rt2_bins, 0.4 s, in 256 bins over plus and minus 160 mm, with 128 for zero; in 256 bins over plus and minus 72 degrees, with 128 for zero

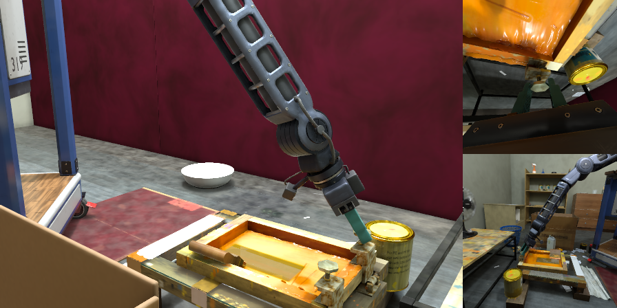R 976 -429 94, 51 -12 -85, 21 98 -2, 33. Camera 638 -1155 451, 11 96 -26, 99 -12 0

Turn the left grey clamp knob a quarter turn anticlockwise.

0 128 127 129 127 128 146 209
